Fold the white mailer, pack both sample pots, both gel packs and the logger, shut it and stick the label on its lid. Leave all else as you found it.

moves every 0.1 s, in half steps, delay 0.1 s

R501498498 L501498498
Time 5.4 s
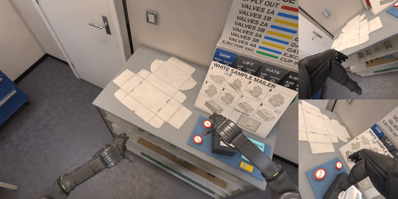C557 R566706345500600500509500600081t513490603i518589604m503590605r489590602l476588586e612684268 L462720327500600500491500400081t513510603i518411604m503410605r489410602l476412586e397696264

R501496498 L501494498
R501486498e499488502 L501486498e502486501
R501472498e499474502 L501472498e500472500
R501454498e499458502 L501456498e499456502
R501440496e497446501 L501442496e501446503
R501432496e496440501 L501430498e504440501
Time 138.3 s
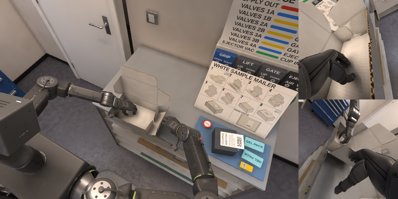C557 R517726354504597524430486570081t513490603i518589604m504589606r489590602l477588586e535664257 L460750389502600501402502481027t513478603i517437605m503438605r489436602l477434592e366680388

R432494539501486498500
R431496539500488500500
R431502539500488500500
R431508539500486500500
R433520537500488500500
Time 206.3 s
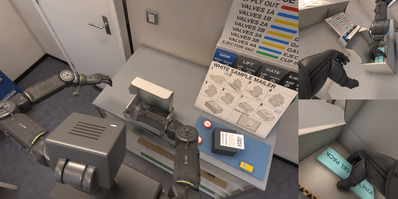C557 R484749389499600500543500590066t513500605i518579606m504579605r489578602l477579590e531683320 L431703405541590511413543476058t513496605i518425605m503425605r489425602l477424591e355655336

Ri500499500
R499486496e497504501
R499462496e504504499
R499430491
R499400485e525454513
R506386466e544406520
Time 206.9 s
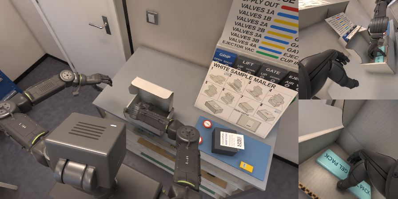C557 R484745389499600500544500590065t513500605i518578606m504579605r489578602l477579590e532683320 L431703405541590511413543476058t513496605i518425605m503425605r489425602l477424591e355655336

R520392439e559368519
R545416412e572358507
R567446392e581364489
R584468382e580372474
R591482378e570378466
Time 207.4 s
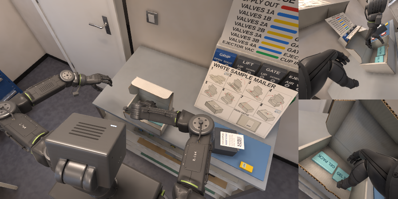C557 R489726378499600502543499590065t513500605i518578606m504578605r489578602l477579590e545662322 L431703405541590511413543476058t513496605i518425605m503425605r489425602l477424591e355655336

R597488380e564390458
R602490384e563398449
R609490393496502499500e572422437
R617492407e583444424
R624494417496504499500e594470411
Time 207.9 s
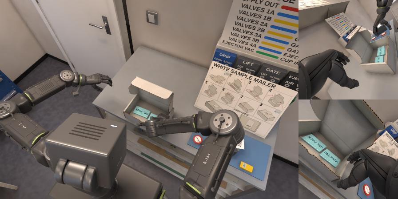C557 R507723356499600502543499590065t513500605i518578606m504578605r489578602l477579590e559640313 L431703405541590511413543476058t513496605i518425605m503425605r489425602l477424591e355655336

R629496428e603488393
R631496433e599494381
R632498437498504499500e599508364
R629496439e595528345
R629498439e588554323
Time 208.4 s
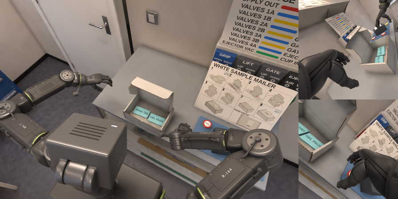C557 R532722342500600501545500590065t513500605i518578606m504578605r489578602l477579590e579637292 L431703405541590511413543476058t513496605i518425605m503425605r489425602l477424591e355655336

R630498437e572566309
R632498437500504500500e551572303
R633496440e528566308
R633498438e508560322
R633496438499504497500e491544339
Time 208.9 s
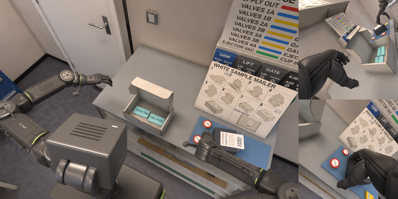C557 R557722330499600500546500589065t513500605i518578606m504578605r489578602l477579590e593649255 L431703405541590511413543476058t513496605i518425605m503425605r489425602l477424591e355655336

R633496438e479530358
R611496447
R573498465
hold
hold
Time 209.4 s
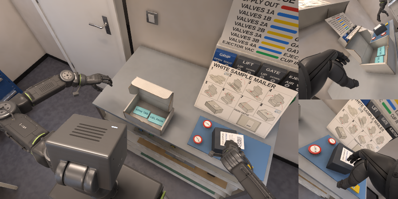C557 R581721320500600500547500588065t513500605i518578606m504578605r489578602l477579590e590655229 L431703405541590511413543476058t513496605i518425605m503425605r489425602l477424591e355655336

hold
hold
hold
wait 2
R496500499
hold
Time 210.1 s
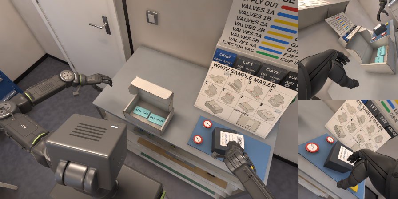C557 R582721319500600500548500588065t513500605i518578606m504578605r489578602l477579590e589655228 L431703405541590511413543476058t513496605i518425605m503425605r489425602l477424591e355655336

hold
hold
hold
R539498480t500501500r500498500l500498501
R580496463502502501500t500509501i500497501m500498500
R612498449t500502500i500499500
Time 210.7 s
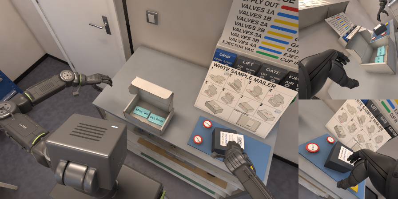C557 R583721319500600500548500588065t513501605i518578606m504578605r489578602l477579590e589655228 L431703405541590511413543476058t513496605i518425605m503425605r489425602l477424591e355655336

R622502447t500506500i500498500
R621516455500502500500t500514499i500493500m500496500
R610536468t500498500i500500499m500499500
R583560483
R554582492501502498500
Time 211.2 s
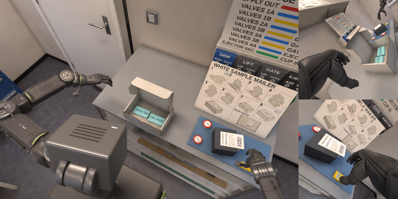C557 R605723310499600500548500587049t513512605i518572606m504575605r489576602l477577591e586657219 L431703405541590511413543476058t513496605i518425605m503425605r489425602l477424591e355655336

R527596497i500501500
R510598497
R501572498
R497542497
hold
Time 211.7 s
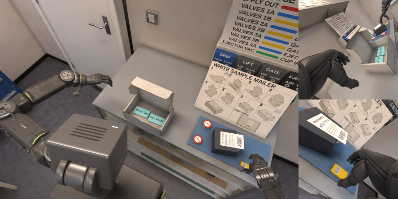C557 R612740310500600500549500587060t513504605i518575605m504576605r489576602l477577591e589657226 L431703405541590511413543476058t513496605i518425605m503425605r489425602l477424591e355655336

hold
hold
hold
R497510501t500501500i500497500m500497500r500498500l500497501
R494522504t500506500i500491500m500492500r500492500l500492501
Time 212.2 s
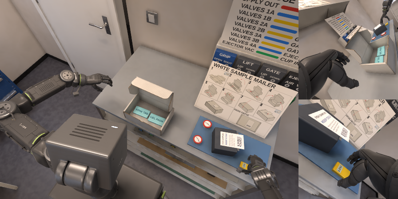C557 R612742309500600500549500587059t513504605i518575605m504576605r489576602l477577591e589658227 L431703405541590511413543476058t513496605i518425605m503425605r489425602l477424591e355655336

R495532502t500510500i500487500m500488500r500488500l500488501
R496534501t500510500i500488500m500488500r500488500l500489500
R498524499t500509500i500488500m500488500r500488500l500490499
Rt500510500i500490500m500489500r500488500l500490500
Rt500511500i500495500m500494500r500494500l500496500
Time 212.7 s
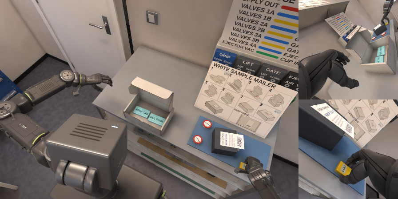C557 R611748310500600500549500587031t513515605i518558605m504559606r489559602l477560592e590659230 L431703405541590511413543476058t513496605i518425605m503425605r489425602l477424591e355655336

Rt500505499m500499499r500498499l500495500
Rt501515496i499493498m500497498r501497499
Rt502525492i499488496m500494497r501496499
Rt502527491i499487495m500493497
Rt502528491i500484495m500490497r500496499l500499500
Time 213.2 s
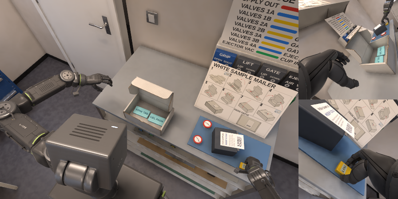C557 R611748310500600500549500587027t513518605i517557605m503557605r489557603l477554592e590659231 L431703405541590511413543476058t513496605i518425605m503425605r489425602l477424591e355655336

Rl500497500
Rr500495499
R499496497
R499474497
R499448497
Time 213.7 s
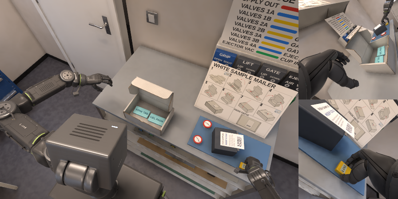C557 R611748310500600500549500587027t514518605i518556605m503557605r489557602l477551592e590659231 L431703405541590511413543476058t513496605i518425605m503425605r489425602l477424591e355655336

R498416499
R496396499
R484386498
R463386497
R429410508t499528490r501496499
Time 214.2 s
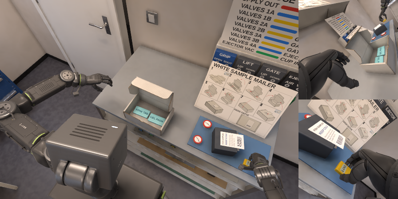C557 R610731310500600500550500587026t514517605i518556605m503556605r489556602l477551592e587657223 L431703405541590511413543476058t513496605i518425605m503425605r489425602l477424591e355655336

R398438522500496500500
R377468538
R369486550500494500500
R365496555499494502500
R364500559499494502500e531494595
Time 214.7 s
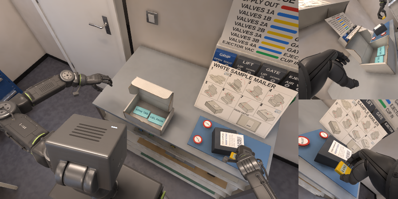C557 R590721316501600500548500588026t514517605i518556605m503556605r490556603l477551592e587656222 L431703405541590511413543476058t513496605i518425605m503425605r489425602l477424591e355655336

R362502556499494502500e530492611
R362502556502494501500e522494625
R364502557502494501500e516498636
R364502557502494501500e508498648
R364502557500494500500
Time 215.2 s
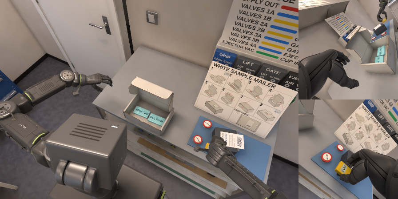C557 R563722328500600500544500590026t514517605i518556605m503556605r490556603l477551592e592655243 L431703405541590511413543476058t513496605i518425605m503425605r489425602l477424591e355655336

R362502556500494500500
R362502556499494502500e467508667
R362502556501494503500e451492669
R362502556501494503500e430468675 Le503502503
R364502557502494501500e409450673
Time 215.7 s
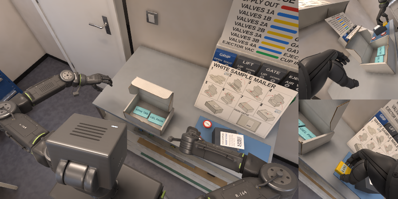C557 R536722340500600500541500591026t514517605i518556605m503556605r490556603l477551592e589656275 L431703405541590511413543476058t513496605i518425605m503425605r489425602l477424591e355655336

R366502558500494500500e394448661
R367502560500494500500e389470640
R373502567e388492619
R380504578502496501500e392514599
R389504587e390520585
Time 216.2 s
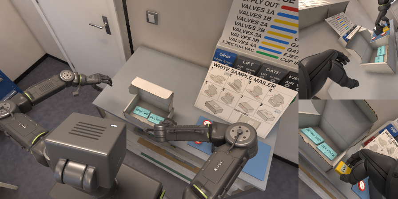C557 R510723353500600499538501593026t514517605i518556605m503556605r490556603l477551592e570649306 L431703405541590511413543476058t513496605i518425605m503425605r489425602l477424591e355655336

R393506595t499528491m501491497e392524573
R398506599e394526563
R399506602
R401506602e394556544
R405508602e397582532
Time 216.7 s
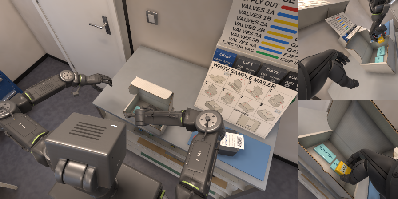C557 R489725372500600499537501593027t513517605i518556605m504557606r490557603l477551592e548653321 L431703405541590511413543476058t513496605i518425605m503425605r489425602l477424591e355655336

R417526599e399606519
R436548594e400616506
R462580574e414624490
R485598552e428614482
R500598528e449596477
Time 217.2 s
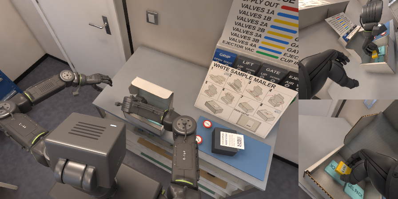C557 R474733391499600499537501593027t513517605i518556605m504557606r490557603l477551592e528671325 L431703405541590511413543476058t513496605i518425605m503425605r489425602l477424591e355655336

R506582513e464574476
R508552503e481548482
R509528499
hold
R505504498
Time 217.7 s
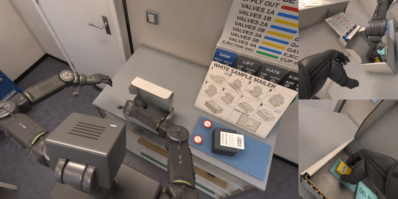C557 R474745394500600500537500593027t513517605i518556605m504557606r490557603l477551592e522685321 L431703405541590511413543476058t513496605i518425605m503425605r489425602l477424591e355655336

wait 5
R503498497
hold
hold
hold
Rt500521494i499488496m500493498r500496499
Rt500507499i499496499m500498499r500499500
Rt500499500i500501500m500501500r500501500
Rt500499500r500502500l500502500
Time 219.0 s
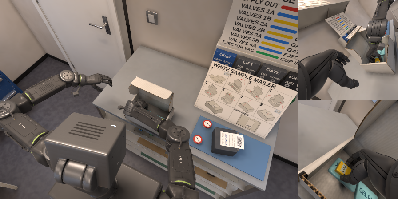C557 R475746394500600500537500593028t513516605i518556605m504557606r489557603l477551592e522685321 L431703405541590511413543476058t513496605i518425605m503425605r489425602l477424591e355655336

Rt500499500i501502500m500502500r500502500l500503500
Rt500499500i500502500m500503500r500503500l500503500
Rt500496500i500506500m500505500r500506500l500507500
Rt500493500i500510500m500510500r500510499l499514501
Rt500490500i500514500m500514500r500512500l498520500
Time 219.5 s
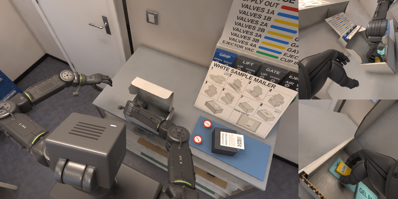C557 R475746394500600500537500593035t513513605i518560606m504561606r489561603l477555592e522685321 L431703405541590511413543476058t513496605i518425605m503425605r489425602l477424591e355655336

Rt500487500i499516500m500516500r500515500l500517498
Rt500486500i499515500m500516500r500515500l501514496
Ri499511499m500510499r500511499l502508496
Rm500505499
Rl500505498
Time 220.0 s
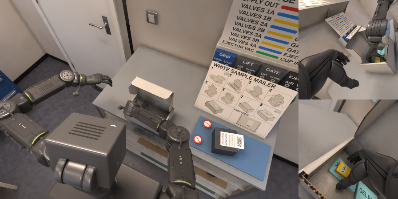C557 R475746394500600500537500593076t513495605i518583606m504583606r489583603l477580590e522685321 L431703405541590511413543476058t513496605i518425605m503425605r489425602l477424591e355655336

hold
hold
R501494496
R499474496
R499450491
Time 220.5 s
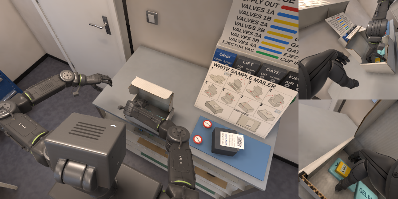C557 R475746394500600500537500593078t513494605i517585605m504584605r489585602l477584588e522685321 L431703405541590511413543476058t513496605i518425605m503425605r489425602l477424591e355655336

R501418479
R505398463e547438517
R524402441e572402520
R549420418e591386512
R574450402e603388497
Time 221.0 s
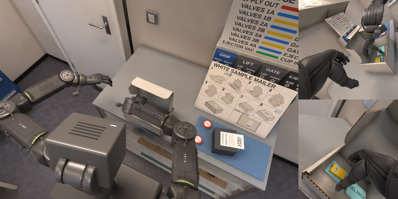C557 R475731389499600501537499593078t513494605i517585605m504585605r489585602l477584588e530677323 L431703405541590511413543476058t513496605i518425605m503425605r489425602l477424591e355655336

R590470392e604390483
R600484390e599386474
R603488388e587382466
R605490387e580396457
R606490390e579406448
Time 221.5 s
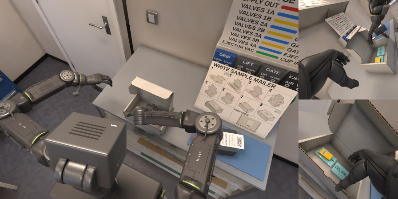C557 R491724370499600502536498593078t513494605i517585605m504585605r489585602l477584588e550655320 L431703405541590511413543476058t513496605i518425605m503425605r489425602l477424591e355655336

R611490400496500499500e580420438
R620490416496498499500e588438423
R628492436496494499500e598466408
R632492453496492499500
R636492465498490499500e605500376
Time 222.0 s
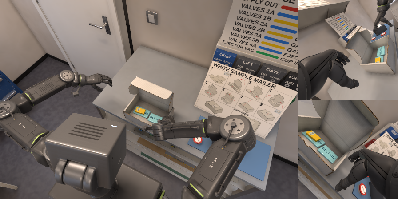C557 R513723352500600501535499594078t513494605i517585605m504585605r489585602l477584588e567641307 L431703405541590511413543476058t513496605i518425605m503425605r489425602l477424591e355655336

R636492471498488499500e602524361
R637494474500488500500e593536351
R634498477500490500500e574546357
R626516482500492500500
R612536490500494500500e532548412
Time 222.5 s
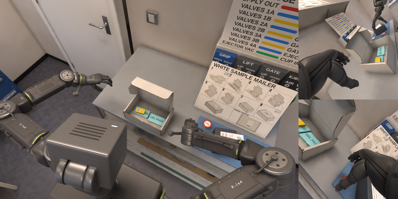C557 R540721347500600500528500596078t513494605i517585605m504585605r489585602l477584588e586644280 L431703405541590511413543476058t513496605i518425605m503425605r489425602l477424591e355655336

R582562496e519554447
R554582498
R527596497
R511596498
R503570497
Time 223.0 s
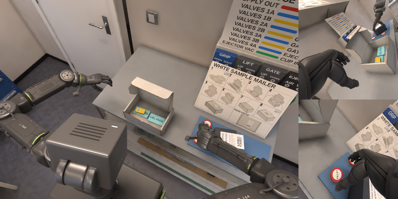C557 R556733346499600500525501597078t513494605i517585605m504585605r489585602l477584588e591654269 L431703405541590511413543476058t513496605i518425605m503425605r489425602l477424591e355655336

R499540497
hold
R499504497
hold
hold
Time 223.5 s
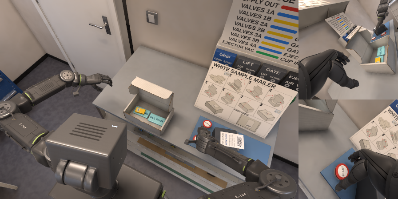C557 R556742346500600500525500597078t513494605i517585605m504585605r489585602l477584588e590660271 L431703405541590511413543476058t513496605i518425605m503425605r489425602l477424591e355655336

hold
R501510498t500502500i500496500m500497500r500497500l500497501
R500522500t500508500i500490500m500491500r500491500l500493503
R500532500t499511500i500487500m500488500r500487500l500489503
R499534497t499510499i500487500m500488500r500487500l500487501
R499524497t500510499i500487500m500488500r500488500l499489500
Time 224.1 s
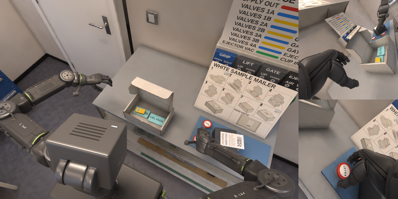C557 R556746346500600500526500597058t513503605i517573605m504574605r489574602l478572592e590662272 L431703405541590511413543476058t513496605i518425605m503425605r489425602l477424591e355655336

Rt500511500i500495500m500489500r500495500
Rt500501500i501500500m500495500r500495500l499499499
Rt500505500i500497500m500500499r500495500l500499500
Rt501516498i500491499m500497499r500496500
Rt502526495i499486498m500494498
